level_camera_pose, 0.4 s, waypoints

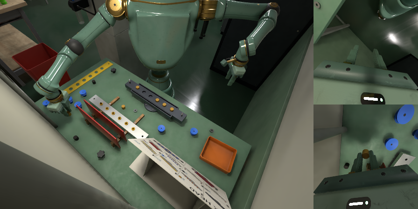R -471 725 461, -1 100 -1, 14 1 99, 21. L 422 626 624, 0 100 0, 5 0 100, 42. Base. Camera 1657, 2 81 58, 100 -2 0
R382681365499600499514501599021 L605657406500600500505500600042 B500500500

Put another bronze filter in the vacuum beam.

R384660366500600500515500599000 L606657406
